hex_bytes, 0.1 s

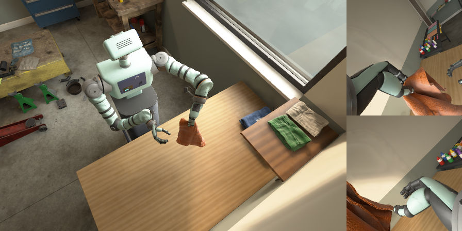R -7 992 403, 95 0 -31, -31 0 -95, 30, tips 13 18 104, 18 61 105, 4 60 105. L 110 829 413, -7 96 -25, 25 26 93, 5, tips 15 -26 105, 18 -51 108, 4 -37 97. Base. Camera 1342, 2 88 48, 100 -3 0

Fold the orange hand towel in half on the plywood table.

8048037FE8008008009F9800800800800800800800800800800800800800800800F91800800800800800800800800800800800800
